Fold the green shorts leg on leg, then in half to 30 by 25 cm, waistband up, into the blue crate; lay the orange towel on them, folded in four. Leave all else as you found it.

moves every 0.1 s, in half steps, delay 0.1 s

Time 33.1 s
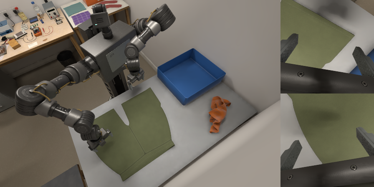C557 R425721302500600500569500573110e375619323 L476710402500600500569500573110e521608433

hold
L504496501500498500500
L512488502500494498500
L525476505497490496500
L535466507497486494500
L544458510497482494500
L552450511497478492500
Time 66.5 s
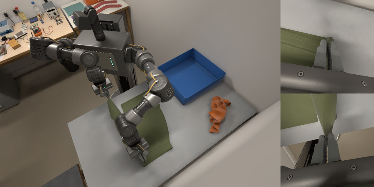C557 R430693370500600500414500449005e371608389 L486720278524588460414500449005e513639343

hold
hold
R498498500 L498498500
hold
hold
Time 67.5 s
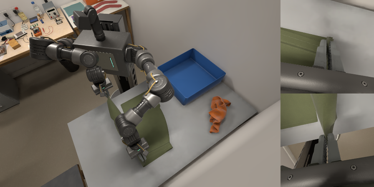C557 R430693370500600500414500449005e371608389 L486720278524588460414500449005e512639343

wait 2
Re501510494
Re498520486
Re500526482 L502502502
R502502502 L509506505496502501500
R508502501 L517510510492504503500
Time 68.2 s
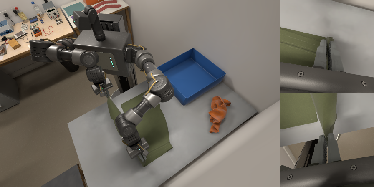C557 R430693370500600500414500449005e370610387 L486720278524588460414500449005e513639343

R514504502 L529516518489508506500
R519506504 L538522525485510508500
R519508504 L542526529483510510500
R519508504 L542526529481510511500
R518508502 L542526527481512511500
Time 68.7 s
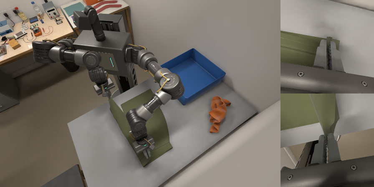C557 R433694370500600500414500449005e373611387 L493725282517585450411491454005e528643348

R516506502 L538524525483512508500
R512504502 L531520518487508506500
R508504501e509510495 L520512514491504505500
Re505510493 L509504505
R498500500500500500500 L502500502498502500500
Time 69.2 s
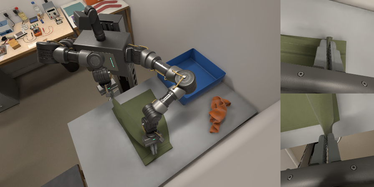C557 R437696370500600500414500449005e377613386 L502730287508579439409480463005e545651358

hold
hold
hold
hold
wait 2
L498500500
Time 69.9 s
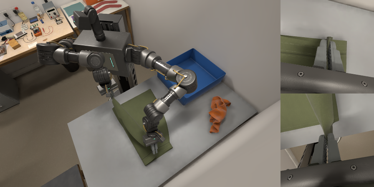C557 R437696370500600500414500449005e377614386 L502730288507578438409479464005e546651359

L496500499
R498498500 L494500499 B500500502
B500500503
R496500501 L496498499500502500500 B500500505
R496500501500502500500 L494498497 B500500506
R494500501 L489500495 B500500508
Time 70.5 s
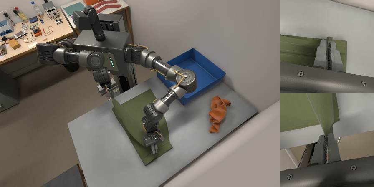C557 R437696370500600500414500448005e377614385 L502730288507578438409479463005e546651360

R492500499500502500500 L485500494500502500500 B500500508
R490500499500502500500 L483500492500504500500 B500500509
R488500500500504500500 L479498491e487492490 B500500511
R488498500500504500500 L477500491500504500500e482492486 B500500512
R486498500500504500500 L472498489498504500500e482494486 B500500512
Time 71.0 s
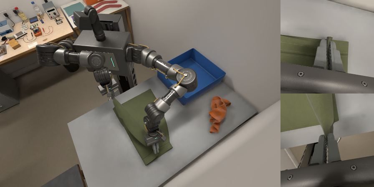C557 R438696370500600500415500448005e378614383 L504730289508578438410480462005e547651361

R484498498500506500500 L470500486500506500500e480500483 B500500513
R482500498500506500500 L466498484500506500500e477498481 B500500515
R482500498500506500500 L466498484500506502500e477496481 B500500516
R479500497500506500500 L461498483498506502500 B500500517
R477498497500506500500 L459500481498508500500 B500500517
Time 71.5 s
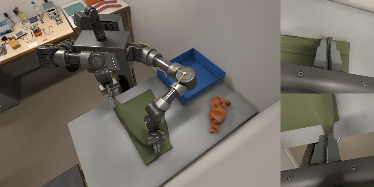C557 R439696371500600500415500447005e378614380 L506730289508578438410479461005e547649363

R475500497500506500500 L455500480500508500500 B500500518
R473500497500508500500 L453500480500508500500 B500500519
R473500497500508500500 L453498480500508500500 B500500520
R473498497500508500500 L451498478498508500500 B500500521
R473498497500508500500 L449498476500508500500 B500500521
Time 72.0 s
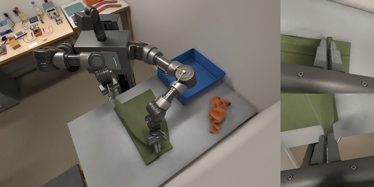C557 R439696371500600500416500446005e378614375 L507730290508578438410479461005e547649366

R471498496500510500500 L444500475500510500500 B500500522
R469500496500510500500 L442500475500510500500 B500500523
R469500496500510500500 L442500473498510500500e458494471 B500500524
R469500496500510500500 L442498471498510500500e458496471 B500500523
R467498496500510500500 L440498472500510500500e456498469 B500500524
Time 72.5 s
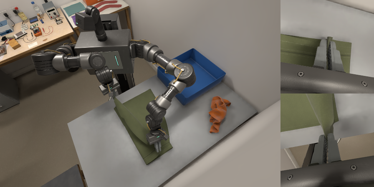C557 R440696371500600500416500446005e379614369 L508730290509578439410479461005e545649368

R465498496500510500500 L436498472500510500500e456502469 B500500525
R465500496500510500500 L436500472500510500500 B500500525
R465500496500510500500 L436500470500512500500 B500500525
R465498494500510500500 L434498470500512500500 B500500525
R465498494500512502500 L433498468498512500500 B500500526
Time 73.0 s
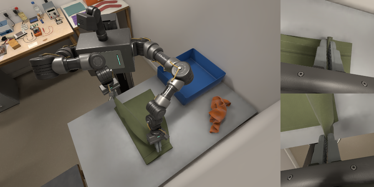C557 R440696371500600500416500446005e379614363 L508730290509578439411480460005e543649372

R463500495502512502500 L433498468498510500500 B500500526
R463500497500510500500 L433500468498510502500 B500500526
R463500497500510500500 L431500469500512502500e450500470 B500500526
R463500495500512500500 L431500469500512500500 B500500526
R463500495500512500500 L431496469500512500500 B500500526
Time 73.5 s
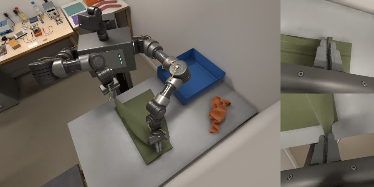C557 R440696371500600500416500446005e381615357 L508730290509578438411479460005e540651375

R463500495500512500500 L429498469498512500500 B500500525
R463498495500510500500 L431498469498512500500 B500500525
R465498496500510500500 L432500471500512500500 B500500525
R465498496500512500500 L434500470500510500500 B500500525
R465500496500512500500 L434500470500510500500 B500500524
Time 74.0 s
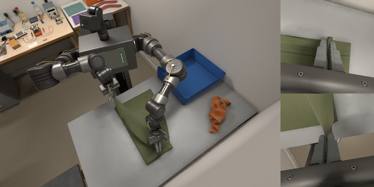C557 R440696371500600500416500446005e382615350 L508730290509578438410479461005e536652379

R465500494500510500500 L436500470500510500500 B500500524
R465500494500510500500 L436498470498512500500 B500500524
R465500496500510502500 L436500472498512500500 B500500523
R465498496500510502500 L436500472500510500500e444502475 B500500522
R467498496500510500500 L438500472500510500500 B500500521
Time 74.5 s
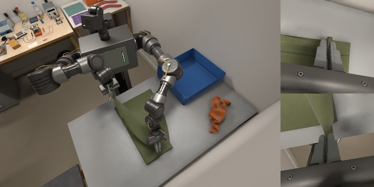C557 R439696371500600500416500446005e384616345 L507730290508578438410479461005e531654383

R467498496502510500500 L440498472500510500500 B500500521
R469500496502510500500 L442500473498510500500 B500500520
R471500498500510500500 L444498475498510500500 B500500520
R471500498500510500500e470494500 L447498477500510500500 B500500519
R471498498500508500500 L449498476500508500500 B500500518
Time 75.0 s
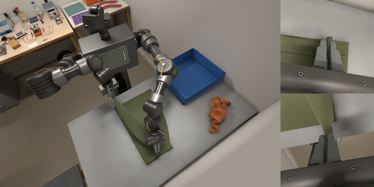C557 R439696371500600500415500447005e386617340 L506730289508578438410479462005e525655385

R471498496500508500500 L449498476500508500500 B500500516
R473500497500508500500 L451500478498508500500 B500500515
R477500497500508500500 L453500480500508500500 B500500515
R480500499500506500500 L457500483500508500500 B500500514
R480498499500506500500 L461498483500506500500 B500500513
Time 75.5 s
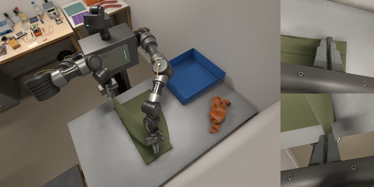C557 R438696370500600500414500448005e386616337 L504730288508578438410479463005e519658387

R480498499500506500500 L463498483498506500500 B500500512
R482500498500506500500 L464500485498506500500 B500500511
R484500498500506500500 L468500486500506500500 B500500510
R484500498 L470500488 B500500509
R486498498500504500500 L474500489500504500500 B500500507
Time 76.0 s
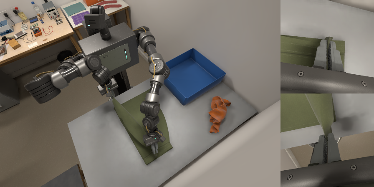C557 R437696370500600500414500449005e387616335 L502730288507578438409479463005e514660389

R486498500500504500500 L474500489500504500500 B500500506
R488498500500504500500 L479498491500504500500 B500500505
R490500499 L481498492 B500500504
R494500499500502500500 L487500494498502500500
R494500501500502500500 L489500495 B500500501
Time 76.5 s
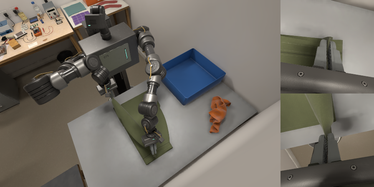C557 R436696370500600500414500450005e386616333 L500730287507578438409479464005e509661389

L492500497500502500500
R496498501 L494498497500502500500
R498498500500502500500 L494498499
R498500500
hold
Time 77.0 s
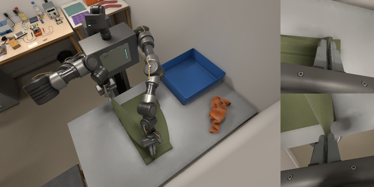C557 R435696370500600500413500450005e386616333 L499730286506578438409479465005e507662389

L502500500
hold
hold
hold
hold
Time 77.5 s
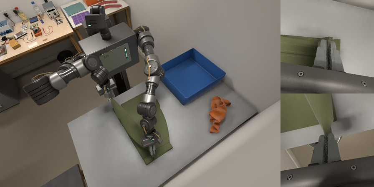C557 R435696370500600500413500451005e386616333 L499730286506578438409479465005e507662389

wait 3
R504502503 L502500502
R509506507e511490507 L504500501500502502500
R516510512e520486512 L506502503
R522512515e526484513 L509502505499502504500
R527516519e534484516 L509504507499502504500
R531518520e541482519 L511504507499502506500
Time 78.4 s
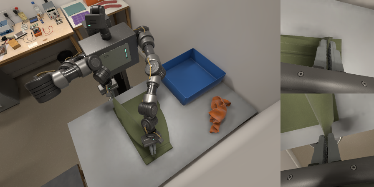C557 R437698372500600500413500451005e389614335 L500731287505578438409478466005e509662389

R535522522e551492518 L513506506499504506500
R540524525e558504513 L513506506499504508500
R544528529 L515508508499504508500
R546530530 L515510510499504508500
R549532532500498500500 L517510510499506508500
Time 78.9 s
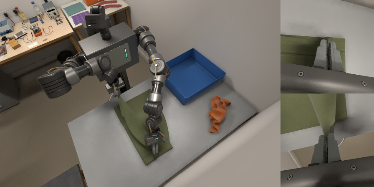C557 R445703377500600500413500451005e403613338 L502732288499578437409473468005e516662391

R549532532 L515508508499506508500
R546534530 L517508508499504508500
R544534529 L515510508497504508500
R544534531 L515510510497504508500
R544536531 L515510508499504508500
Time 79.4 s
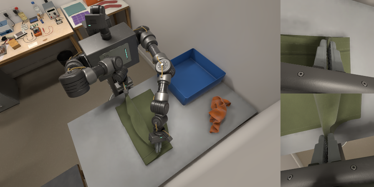C557 R458712385499600500413499450005e420619342 L507735290491577437410467472005e524664394

R544538529 L515510508499504508500
R542540527e553526523 L515512508499504508500
R542540527 L515512508499506508500
R542542529 L515512508499506508500
R540542529 L515512508499504508500
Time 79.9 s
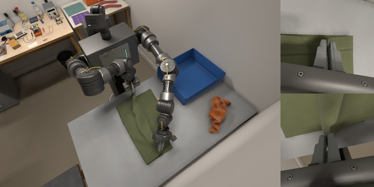C557 R469721391499600500413499450005e435626348 L510738292483576437412460476005e530667396

R540544527500498498500 L513514508499504508500
R538544525 L513512508497504508500
R538544525 L513512508497504508500
R538542525e537544519 L513512508499504508500
R535540524e535544522 L513512506499504508500
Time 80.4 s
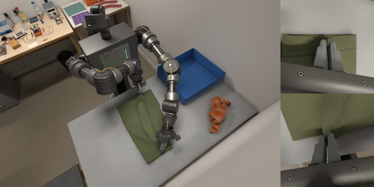C557 R479732398500600500414500449005e446636354 L514741294476574437414454479005e535671399

R531536520 L511510507499504506500
R527532519 L507510505499504506500
R522526517 L507506505
R520522514 L507506505501502504500
R515516510 L506504503
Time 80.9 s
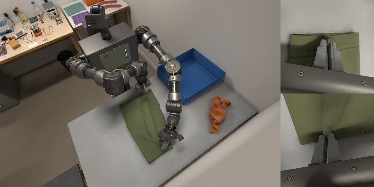C557 R486741403500600500414500449005e454644359 L516743296470572437416449482005e538674400

R511512507 L504506501500502502500
R505508505
hold
R500500500 L500498500
hold
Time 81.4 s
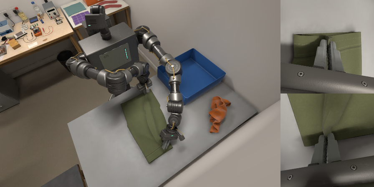C557 R489744404500600500414500449005e456647361 L517744296469572438416448483005e538675401

hold
hold
hold
L502500502
R502500502
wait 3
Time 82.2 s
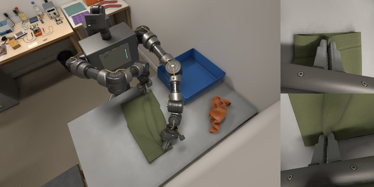C557 R489744404500600500414500449005e456647361 L518744296469572438416448483005e538675401

R500504500500500500511 L500498502500500500511
R502506502500500500525 L503498504500500500525
R504508503 L504496503
R504508503 L504498503
R504506503 L504498503
R504504503 L506498503
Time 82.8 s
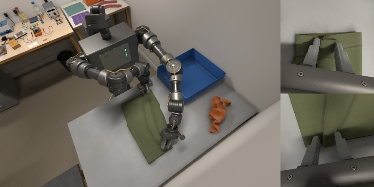C557 R490745405500600500414500449030e457648362 L518744297469572438416448483030e539674401

R504500503502500500500 L506498503
R507500505504498497500 L509498505
R511498507503500496500 L511498509
R513498508503500494500 L515498510
R515498510505500491500 L518498512
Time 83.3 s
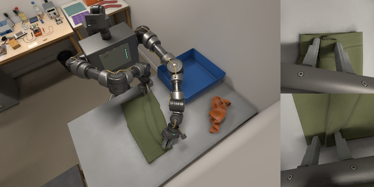C557 R491746406502600501414502449030e457649362 L520743298469572438416448483030e541674402

R518498512507500489500 L520496512
R520498512507500489500 L520496512
R520496512505500491500 L520496514
R520496514505500491500 L520496514
R520496514507500489500 L524496513
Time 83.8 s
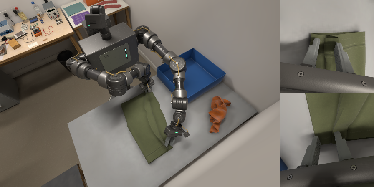C557 R496745408509599506414511449030e456650360 L525743301469572438416448483030e545673405

R520498512507500489500 L520496514
R520498512507500489500 L520496514
R518498512505500491500 L520496512
R515498510505500493500 L517498510
R513498508503500494500 L513498508
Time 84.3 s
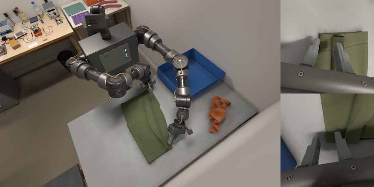C557 R501744411518598511416521450030e455652359 L530742304469572438416448483030e550672408

R509498505 L509498507
R504498503502500498500 L504498503
hold
R500500500
hold
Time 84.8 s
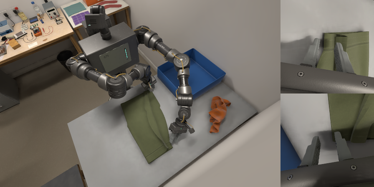C557 R503744413521597513416524451030e455653358 L533742305469572438416448483030e551671410

hold
R498492498500502500530 L498496502500502500540
R496482497500506500500 L497492504502504498540
R493470493500510502500 L497486508501508496540
R489462491500512502500 L495482511503510494540
R484452488500516502500 L494478515503514492540
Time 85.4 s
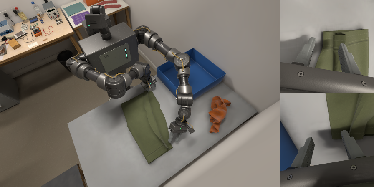C557 R502740412521597512414524455060e454651358 L532740306468573439415450485054e551670410

R478448483501520504500 L492472515505516489540
R466448470501524504500e469454478 L488470520505520489534
R452456460501524504500e460458469 L486466520507522489500
R441464453501526504500e452466460 L483468520506524487500
R439474451503526506500e450476458 L479470521506522487500
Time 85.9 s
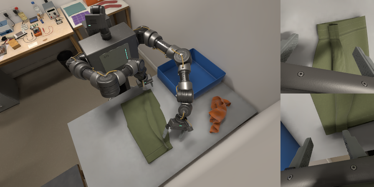C557 R495729406520598509407522469060e448641353 L530734310466577446410457496110e551662410

R437480450503526506500 L475476521506522487500
R437484450501526506500 L470480520506522487500
R437486450501526506500 L466486519506524487500
R435488448501528506500 L462488519506524487500
R435488448501526506500 L460492517506522487500
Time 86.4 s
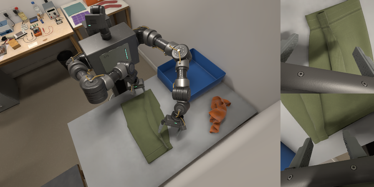C557 R478724393517598506402518493060e435636343 L523728316466584458406469514110e548652408

R435490448501526506500 L460494515506522487500
R435492448501526504500 L460496515506522487500
R435492448501526504500 L459498513506524487500
R436492446501526506500e427486469 L459500513506522487500
R436494446501526506500e426486473 L459500513506522487500
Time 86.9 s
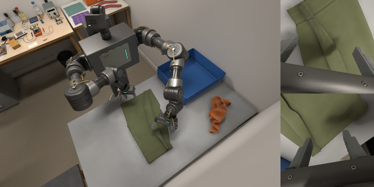C557 R462722380515599503402514516060e418634333 L513727319468590469407478531110e541646404

R436494446501528506500 L459500513506522487500
R438494446501528504500 L457502514504524487500
R438494444501526506500 L457504514506524485500
R438496442501526506500 L459504513506522487500
R440496441501526506500e416494487 L461504513506522487500
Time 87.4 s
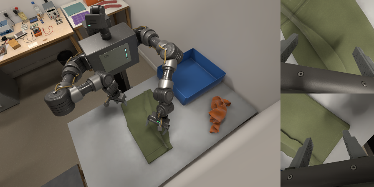C557 R446720367511599501408510538060e398633327 L503727323474594479413487547110e531642400

R444498441501526504500e417482497 L461506513506522487500
R448498438501526504500e417484501 L460506515506524487500
R447498436501526504500e421498500 L462508515504522487500
R449500432501526506500e425510498 L462510515504522487500e459500483
R452502430501526506500e433510499 L464514515506522487500e461512483
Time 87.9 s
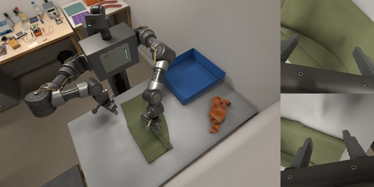C557 R434720353508600500417507556060e378631326 L494729326480597487421493561110e520639396

R458506429501528506500e444498505 L466518517506524487500e461518483
R462506428501528504500e453494508 L468522518506522487500e462518485
R466506426501526504500e460502505 L474526518506522487500e464520487
R468508426501526504500 L478530519506522487500e468524486
R471508429501524504500 L484532516506522487500e470526488
